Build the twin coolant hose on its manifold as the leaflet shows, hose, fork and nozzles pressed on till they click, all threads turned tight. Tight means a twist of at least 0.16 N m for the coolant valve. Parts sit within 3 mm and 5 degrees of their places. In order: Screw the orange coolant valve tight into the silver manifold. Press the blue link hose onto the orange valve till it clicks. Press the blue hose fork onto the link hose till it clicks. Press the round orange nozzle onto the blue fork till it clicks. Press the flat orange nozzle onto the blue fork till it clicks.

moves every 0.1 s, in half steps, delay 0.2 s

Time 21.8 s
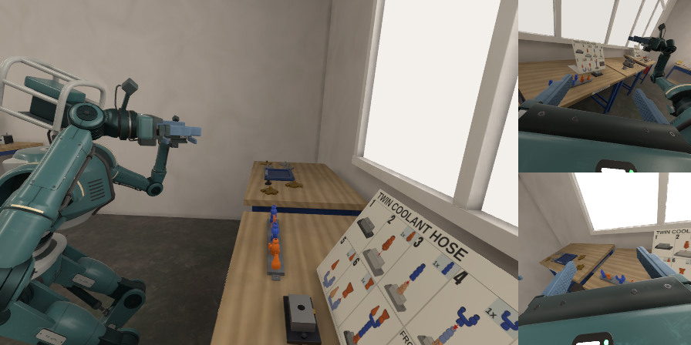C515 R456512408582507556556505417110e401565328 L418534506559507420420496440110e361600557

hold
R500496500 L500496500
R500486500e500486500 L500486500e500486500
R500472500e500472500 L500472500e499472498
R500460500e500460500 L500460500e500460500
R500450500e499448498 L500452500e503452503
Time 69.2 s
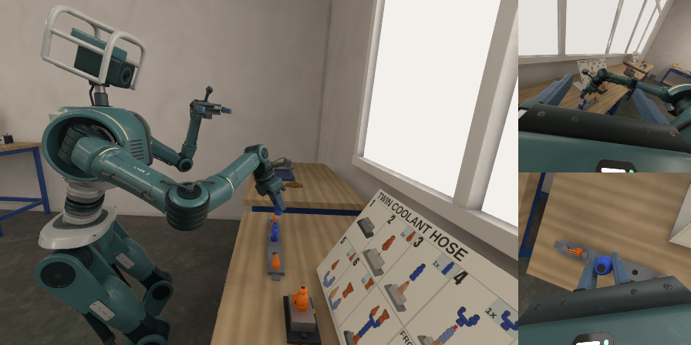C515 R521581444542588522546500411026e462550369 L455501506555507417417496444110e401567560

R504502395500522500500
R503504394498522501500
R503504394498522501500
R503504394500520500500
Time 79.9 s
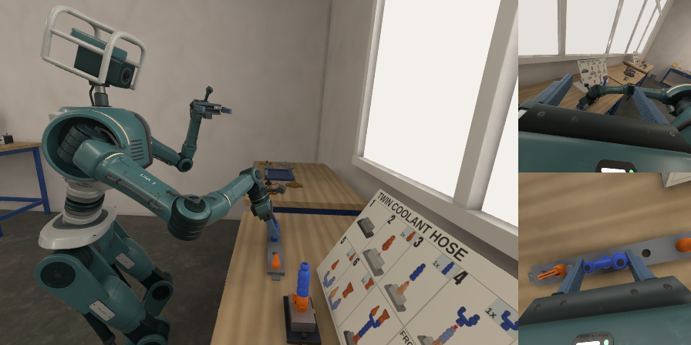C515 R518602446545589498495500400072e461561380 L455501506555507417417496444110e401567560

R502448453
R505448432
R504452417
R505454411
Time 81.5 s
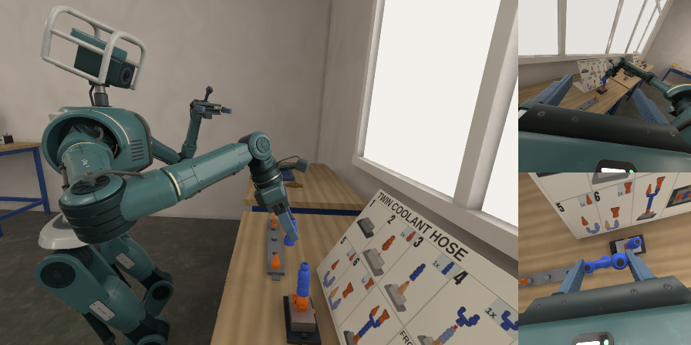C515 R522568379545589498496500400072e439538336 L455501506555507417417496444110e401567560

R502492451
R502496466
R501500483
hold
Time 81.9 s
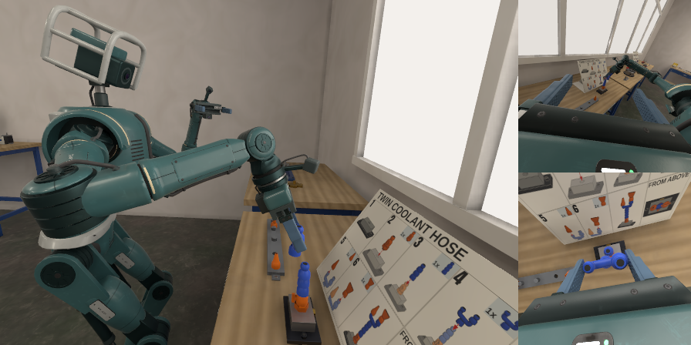C515 R522565364545589498495500400072e433533331 L455501506555507417417496444110e401567560

R500500500
R501498502500498500500
hold
R500500500
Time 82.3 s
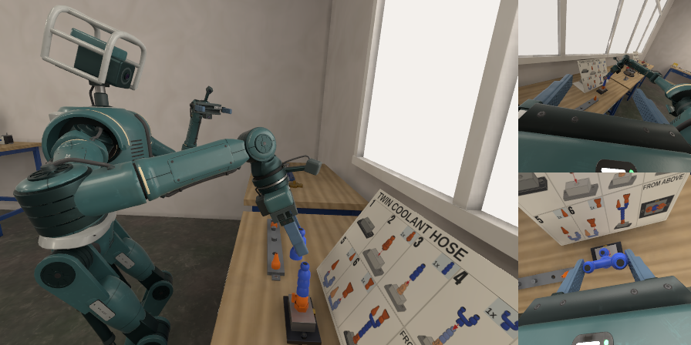C515 R522565361545589498496500400072e432533330 L455501506555507417417496444110e401567560

hold
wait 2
R508502501
R517504504
R520508504
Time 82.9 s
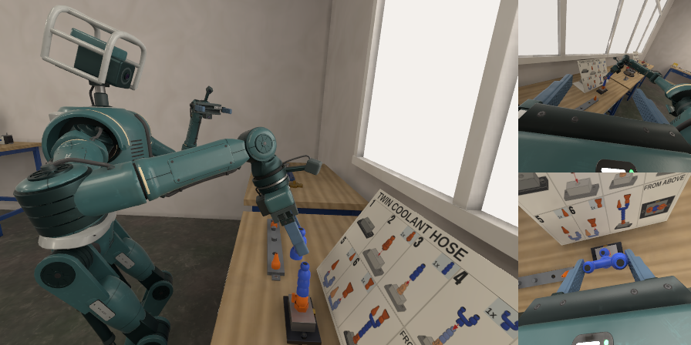C515 R523565361545589498496500400072e432533330 L455501506555507417417496444110e401567560

R520510504
R515512502500502500500
R510516502
R506520500
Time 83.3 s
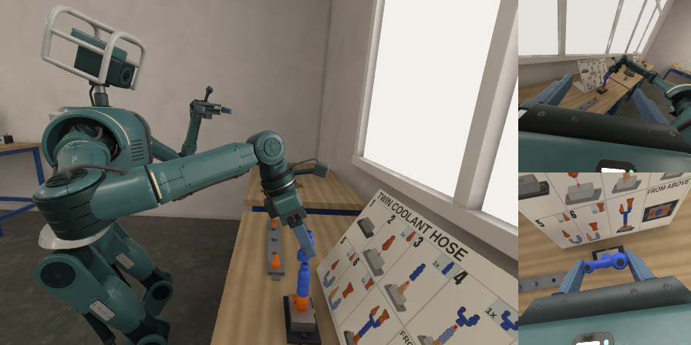C515 R527566362545589498496500400072e435535333 L455501506555507417417496444110e401567560

R503522500
R500522500
R500522500
R500522500
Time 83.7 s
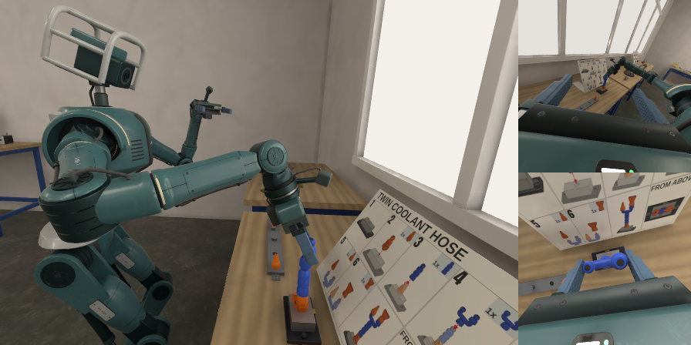C515 R528571362545589498495500400072e436536334 L455501506555507417417496444110e401567560

R500520500
R500528500
R500534500
R499538498
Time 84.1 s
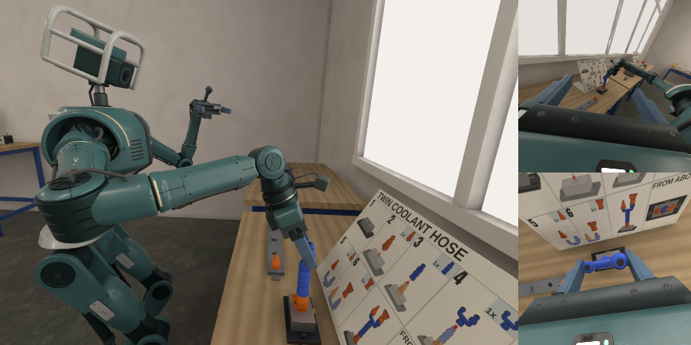C515 R528573362546589498495500400072e435537333 L455501507555507417417496444110e401567560

R499540498
hold
R500540500
hold
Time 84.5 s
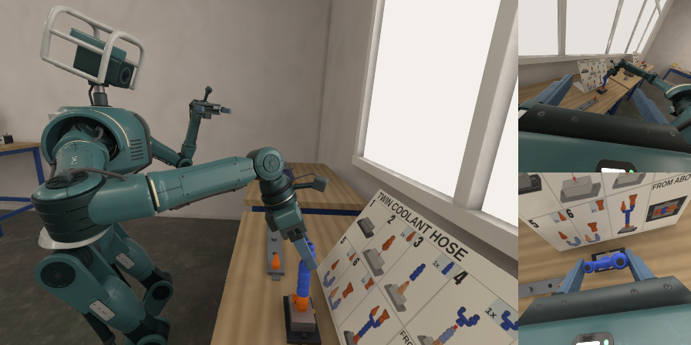C515 R528573362548588498495500400072e435536333 L455501507555507417417496444110e401567560

hold
R500520500
R500504500
R500498500
R500494500
hold
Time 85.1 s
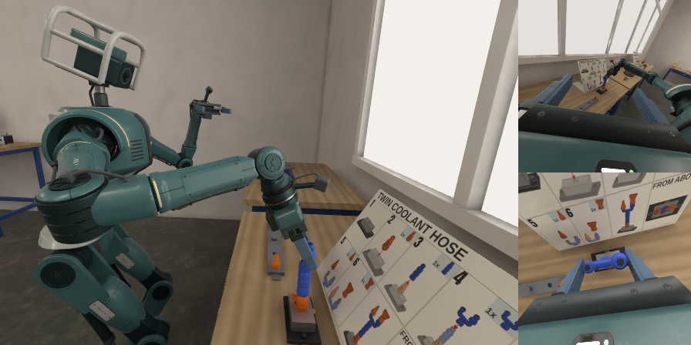C515 R528573362547588498495500400072e435537333 L455501507555507417417496444110e401567560

hold
R500496500
R500500500500500500515
hold
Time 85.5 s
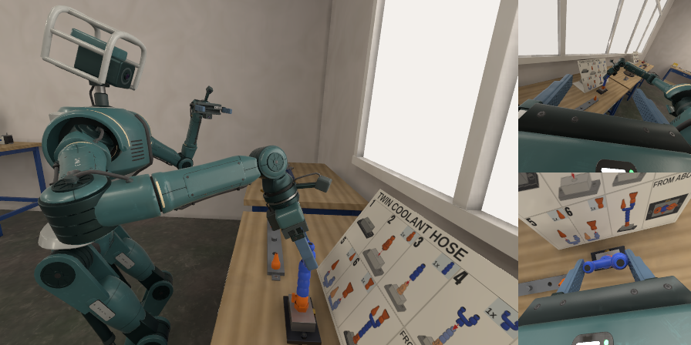C515 R528573362545589498496500400072e436537333 L456501506555507417417496444110e401567560

hold
hold
R500500500
R500490500
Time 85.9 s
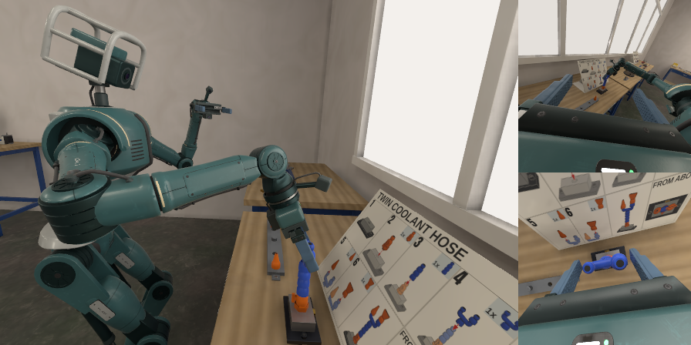C515 R528573362545589498495500400087e436537333 L455501506555507417417496444110e401567560

R500474500
R498454501
R498442504500500500464
R496440514
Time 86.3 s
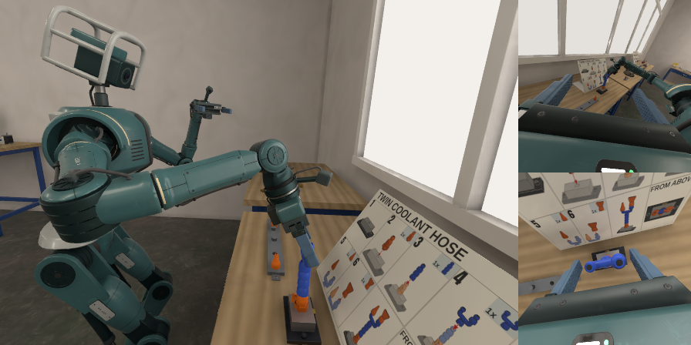C515 R528569362545589498495500400087e436536334 L455501506555507417417496444110e401567560

R492446528
R485464547
R480484562e515500511
R476512574e517504514
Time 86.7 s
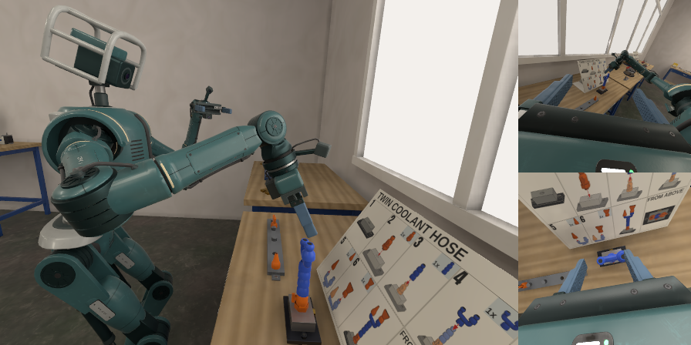C515 R527557366545589498496500400068e439535335 L455501506555507417417496444110e401567560

R473534585e517516517
R473554582500500503500e514524517
R476566576e516522518
R478576569e513528518
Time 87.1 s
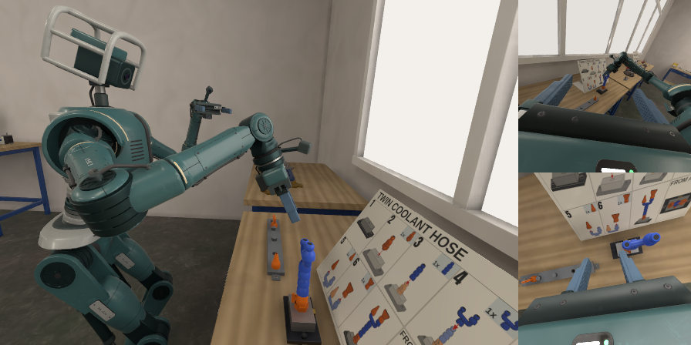C515 R521560384545589498495500400051e443537339 L455501506555507417417496444110e402567560

R480580562
R482584555501498502500
R485582547
R487576537
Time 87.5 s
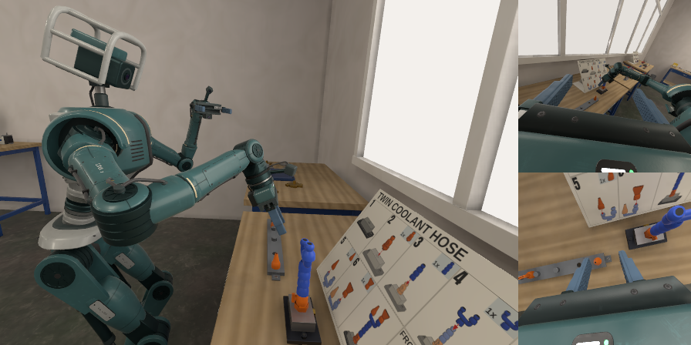C515 R517575397544590498495500400051e446543343 L455501506555507417417496444110e402567560

R490562528
R493546519
R495532512
R498516504
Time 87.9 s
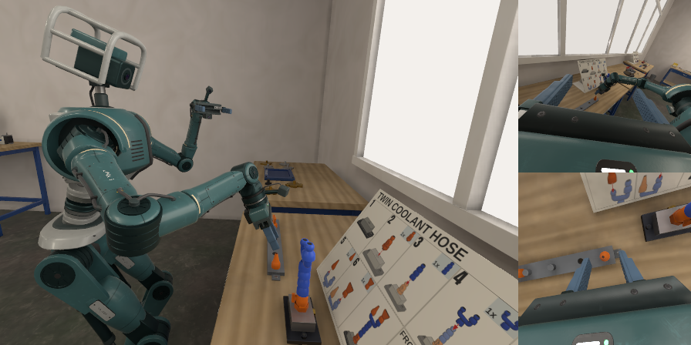C515 R514592406544590498496500400051e447550346 L455501506555507417417496444110e402567560

hold
R500500500
hold
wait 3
R506508500500500500490
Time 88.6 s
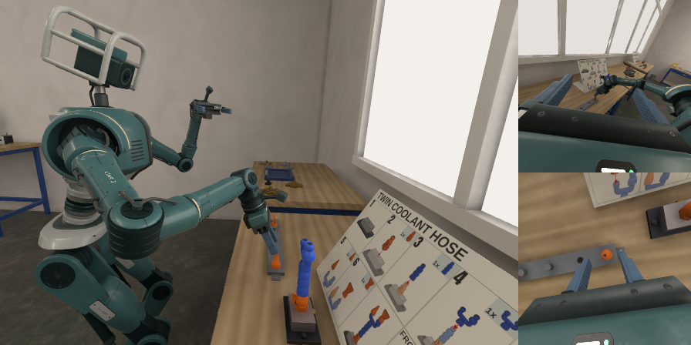C515 R514596407544590498496500400051e447552347 L455501506555507417417496444110e402567560

R513518499
R513532499
R508542501
R503546500
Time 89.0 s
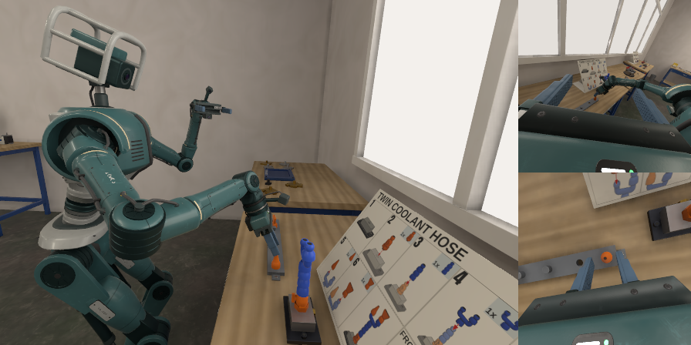C515 R515597407543590498496500400040e447552348 L455501506555507417417496444110e402567560

R500544500
R500534500
R500522500
R500512500
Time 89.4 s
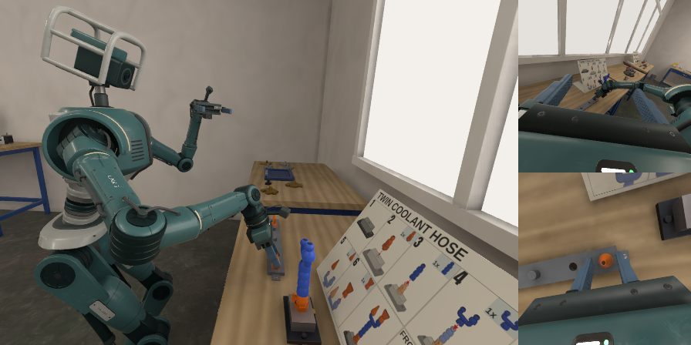C515 R516608407543590498496500400041e446556349 L455501506555507417417496444110e402567560

hold
hold
R500500500501502502460
hold
